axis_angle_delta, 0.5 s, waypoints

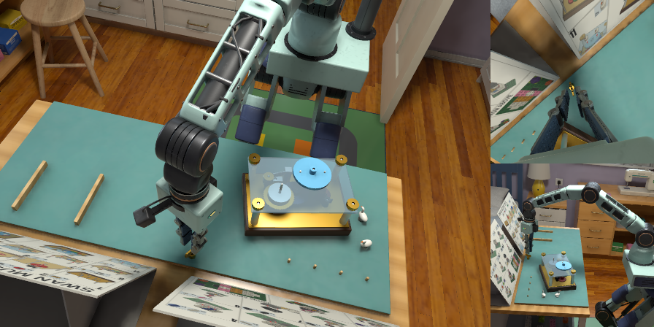R 654 -148 79, 0 0 -100, -43 -90 0, 17. Base. Camera 980 -31 772, -61 -7 -79, -22 97 9

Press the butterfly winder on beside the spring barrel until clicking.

position: 0.2 0.0 -2.9; rotation: 0.20 -0.87 -0.45 0.1
base: 0.0 0.0 0.0
